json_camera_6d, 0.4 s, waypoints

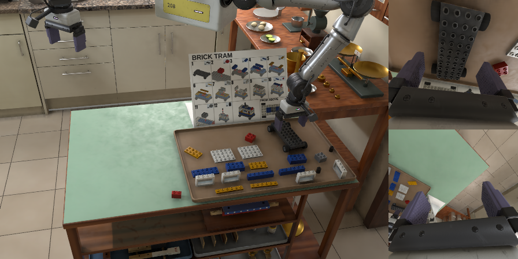R -393 -270 1181, -4 79 61, -88 -31 35, 94. L 372 -22 1482, -3 79 61, -95 16 -27, 94. Base. Camera 958, 4 -79 -61
{"right": {"position": [-0.393, -0.270, 1.181], "rotation": [-0.473, 0.524, -0.708, -0.880, -0.314, 0.355], "gripper": 0.094}, "left": {"position": [0.372, -0.022, 1.482], "rotation": [0.312, 0.586, -0.748, -0.950, 0.164, -0.268], "gripper": 0.094}, "base": [0.000, 0.000, 0.000]}

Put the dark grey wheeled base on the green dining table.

{"right": {"position": [-0.393, -0.270, 1.181], "rotation": [-0.473, 0.524, -0.708, -0.880, -0.314, 0.355], "gripper": 0.094}, "left": {"position": [0.370, 0.014, 1.511], "rotation": [0.312, 0.592, -0.743, -0.949, 0.160, -0.271], "gripper": 0.080}, "base": [0.000, 0.000, 0.000]}
